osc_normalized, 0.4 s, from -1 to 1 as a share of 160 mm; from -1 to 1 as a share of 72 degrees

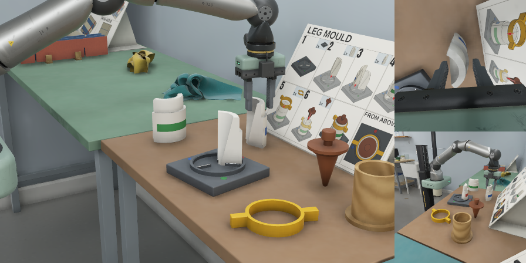R 694 -224 99, 0 0 -100, 98 -18 0, 44. Camera -90 -1341 510, 45 83 -33, 88 -48 -1

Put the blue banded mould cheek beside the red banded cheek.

[0.001, 0.000, -0.010, 0.000, 0.000, 0.000, 0.92]
